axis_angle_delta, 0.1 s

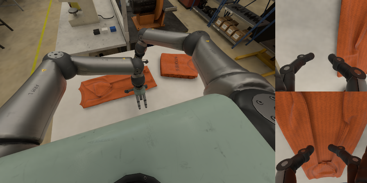R 602 -130 103, -5 27 -96, -100 -6 4, 30, tips 0 -24 145, 23 101 131, 0 23 147, -23 100 131. L 386 -120 103, 2 -8 -100, 99 -10 3, 29, tips 0 25 145, 23 -103 129, 0 -22 146, -23 -103 129. Base. Camera 116 -20 740, 42 -13 -90, -29 -96 0

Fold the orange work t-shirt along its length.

right position: -0.2 0.6 -0.2; rotation: 0.42 0.45 -0.79 3.8; gripper: 3.0; thumb: 0.0 0.0 0.0; index: 0.0 0.3 -0.3; middle: 0.0 0.0 0.0; ring: 0.0 0.3 -0.3
left position: -0.4 -0.9 -0.1; rotation: -0.13 -0.06 0.99 4.8; gripper: 2.9; thumb: 0.0 0.0 0.0; index: 0.0 0.0 0.0; middle: 0.0 0.0 0.0; ring: 0.0 0.0 0.0
base: 0.0 0.0 0.0
